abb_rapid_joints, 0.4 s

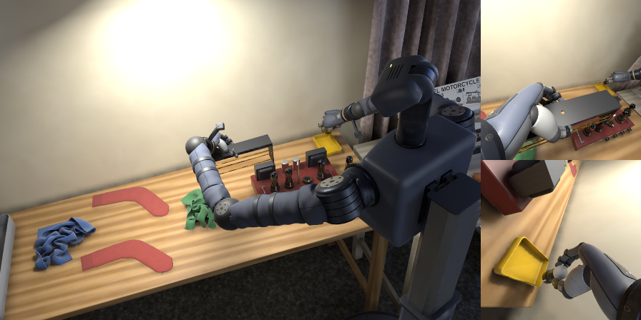R joints 75 31 -132 41 -142 -13 -157, 732 -358 109, 52 -32 -80, 53 85 0, 20, tips 15 30 123, 24 65 125, 5 65 124, -10 43 55, -22 42 51. L joints 60 39 -50 64 100 -61 2, 665 189 328, -21 -61 -77, -94 33 0, 49, tips 15 -15 124, 21 -80 125, 4 -78 126, -12 -74 122, -28 -76 109. Torso joints 861. Base. Camera -535 829 1455, 66 -37 -66, -56 -82 -11
T_ROB_R: MoveAbsJ [74.7,31.3,-132.1,41.4,-142.2,-13.1,-157.2], vmax, fine, tool0;
T_ROB_R: g_MoveTo 20.2;
T_ROB_R: Set_thumb [14.8,29.6,123.4];
T_ROB_R: Set_index [23.5,64.9,124.9];
T_ROB_R: Set_middle [5.4,64.7,124.0];
T_ROB_R: Set_ring [-10.4,43.4,55.5];
T_ROB_R: Set_little [-22.0,41.9,50.7];
T_ROB_L: MoveAbsJ [60.4,38.7,-50.1,64.3,99.7,-60.7,2.0], vmax, fine, tool0;
T_ROB_L: g_MoveTo 48.9;
T_ROB_L: Set_thumb [15.3,-14.9,124.5];
T_ROB_L: Set_index [21.2,-79.9,125.4];
T_ROB_L: Set_middle [3.7,-77.8,125.7];
T_ROB_L: Set_ring [-12.4,-74.4,121.6];
T_ROB_L: Set_little [-28.1,-76.3,109.0];
Set_torso [860.7];
Set_base [0.0,0.0,0.0];

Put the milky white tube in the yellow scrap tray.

T_ROB_R: MoveAbsJ [66.8,26.0,-132.1,26.7,-143.8,-24.8,-158.5], vmax, fine, tool0;
T_ROB_R: g_MoveTo 6.9;
T_ROB_R: Set_thumb [15.1,42.1,119.5];
T_ROB_R: Set_index [22.4,57.2,122.7];
T_ROB_R: Set_middle [6.3,60.5,122.5];
T_ROB_R: Set_ring [-10.7,43.7,55.2];
T_ROB_R: Set_little [-21.6,41.8,50.7];
T_ROB_L: MoveAbsJ [60.4,38.8,-50.0,64.6,99.7,-60.7,2.2], vmax, fine, tool0;
T_ROB_L: g_MoveTo 34.0;
T_ROB_L: Set_thumb [16.8,-43.6,118.3];
T_ROB_L: Set_index [20.8,-64.2,123.1];
T_ROB_L: Set_middle [4.0,-69.5,123.9];
T_ROB_L: Set_ring [-12.5,-74.2,121.6];
T_ROB_L: Set_little [-28.0,-75.1,109.7];
Set_base [-0.2,0.0,0.0];
